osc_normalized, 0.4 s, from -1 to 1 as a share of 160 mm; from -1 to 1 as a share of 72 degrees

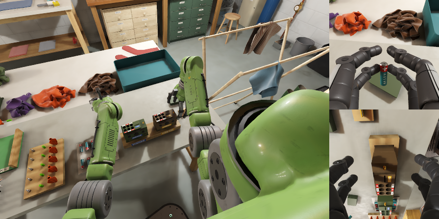R 485 -367 993, 3 21 -98, -99 17 0, 100, tips 18 -58 147, 18 58 147, -18 58 147, -18 -58 147. L 748 -45 996, 86 7 -51, 0 -99 -13, 7, tips 18 12 147, 18 -12 146, -18 -13 147, -18 13 147. Base. Camera 98 -43 1620, 52 -34 -79, -54 -84 0

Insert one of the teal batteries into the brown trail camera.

[0.000, 0.000, 0.000, 0.000, 0.000, 0.000, -0.59, 0.000, 0.000, 0.000, 0.000, 0.000, 0.000, 0.000, 0.000, 0.000, 0.000, 0.000, 0.000, -0.129, -0.355, 0.249, -0.082, -0.221, -0.138, 0.89, 0.000, 0.000, 0.000, 0.000, 0.000, 0.000, 0.000, 0.007, -0.001, 0.000, -0.007, -0.003, 0.000, 0.000, 0.000]
